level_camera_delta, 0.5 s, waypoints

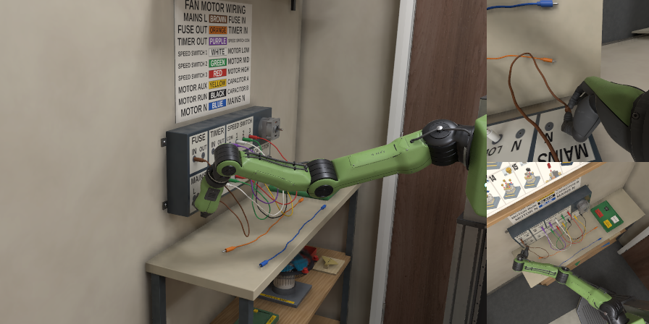R -110 488 1406, -37 30 88, -17 91 -38, 0, tips 17 36 106, 19 59 107, 7 45 63, -10 43 56. Base. Camera 647, 1 25 97, 100 -2 0

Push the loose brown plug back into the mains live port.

R496500501499500501499t500506497i500495498m500500500r500500500 B500500500
